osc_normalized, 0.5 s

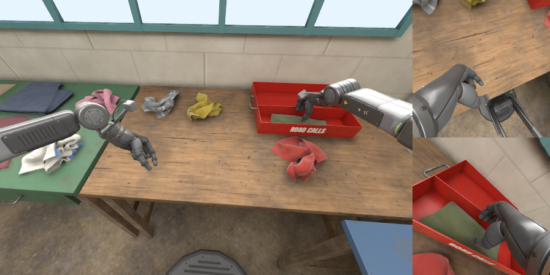R 696 -368 884, 8 -3 -100, 100 1 8, 51, tips 15 14 125, 21 80 125, 4 80 125, -13 80 122, -27 82 109. L 386 209 898, -57 -51 -64, -78 9 62, 15, tips 15 -26 125, 15 -68 126, 6 -44 74, -10 -40 66, -21 -39 59. Base. Head 4 46. Camera 94 6 1377, 66 5 -75, 7 -100 0

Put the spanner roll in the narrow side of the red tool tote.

[0.001, 0.001, 0.226, 0.024, 0.001, -0.001, -0.16, -0.001, -0.015, 0.000, 0.000, 0.009, 0.001, 0.000, 0.006, 0.000, 0.000, 0.009, 0.000, 0.000, 0.007, 0.000, 0.000, 0.000, 0.000, 0.000, 0.000, 0.000, 0.70, 0.000, 0.000, 0.000, 0.000, 0.000, 0.000, 0.000, 0.000, 0.000, 0.000, 0.000, 0.000, 0.000, 0.000, 0.000, 0.000, 0.000, 0.000, 0.000, 0.000]
